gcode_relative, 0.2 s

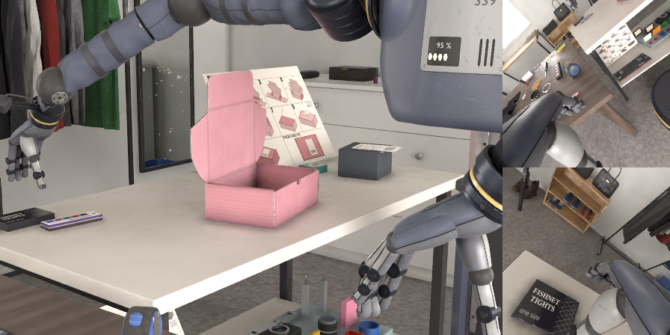R 242 -870 85, 0 1 -100, -8 -100 -1, 95, tips 15 -8 124, 21 102 125, 4 102 125, -12 103 122, -28 99 105. L 465 126 130, 0 0 -100, 1 100 0, 96, tips 15 12 123, 21 -106 124, 4 -106 126, -13 -106 122, -28 -104 102. Base. Camera 1085 399 413, -76 -61 -21, -63 78 0

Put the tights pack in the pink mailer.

T1 G91 G1 X-0.6 Y0.3 Z-5.2 A-0.2 B0.0 C-0.2 S95.3
